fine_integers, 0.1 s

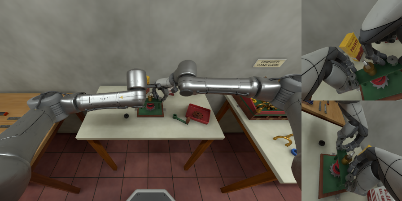R 612 -53 868, 0 1 -100, 59 81 1, 24, tips 15 30 134, 26 71 135, 7 70 135, -11 43 71. L 611 56 868, 0 0 -100, -98 -18 0, 20, tips 16 -33 134, 25 -70 136, 7 -68 136, -11 -44 71. Base. Head 0 46. Camera 137 0 1341, 69 0 -72, 0 -100 0
61184,-5263,86811,9665,29876,122,2367,1528,3041,13371,2566,7076,13494,717,6979,13504,-1063,4346,7109,61062,5571,86801,24114,-20130,3,2010,1556,-3254,13448,2540,-6992,13557,692,-6775,13558,-1071,-4353,7141,0,0,0,-8,8009

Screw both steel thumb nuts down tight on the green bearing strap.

61172,-5256,86817,9658,29878,127,1787,1521,3292,13368,2566,6848,13494,717,6479,13504,-1062,4345,7120,61068,5568,86807,24117,-20130,-3,1426,1556,-3154,13448,2538,-6553,13578,692,-6175,13558,-1071,-4328,7076,-1,-1,0,-5,8009
